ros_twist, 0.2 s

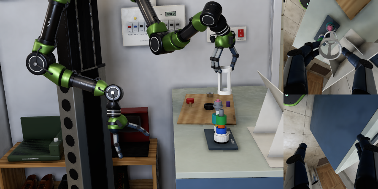R 296 -146 878, 47 28 -83, 42 76 50, 126, tips 0 -75 146, 12 74 147, -12 74 147. L 612 97 1186, -1 0 -100, 47 88 0, 52, tips 0 34 145, 12 -35 147, -12 -34 147. Base. Camera 1230 -1355 1500, -57 78 -26, 82 57 -5

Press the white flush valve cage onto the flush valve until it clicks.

right_twist: {linear: {x: 0.000, y: 0.000, z: 0.000}, angular: {x: 0.00, y: 0.00, z: 0.00}}
right_gripper: {position: 0.126}
right_thumb: {thumb_x: 0.000, thumb_y: 0.000, thumb_z: 0.000}
right_index: {index_x: 0.000, index_y: 0.000, index_z: 0.000}
right_middle: {middle_x: 0.000, middle_y: 0.000, middle_z: 0.000}
left_twist: {linear: {x: 0.094, y: -0.200, z: 0.002}, angular: {x: 0.00, y: 0.00, z: 0.00}}
left_gripper: {position: 0.037}
left_thumb: {thumb_x: 0.000, thumb_y: 0.000, thumb_z: 0.000}
left_index: {index_x: 0.000, index_y: 0.000, index_z: 0.000}
left_middle: {middle_x: 0.000, middle_y: 0.000, middle_z: 0.000}
cmd_vel: {linear: {x: 0.000, y: 0.000}, angular: {z: 0.00}}
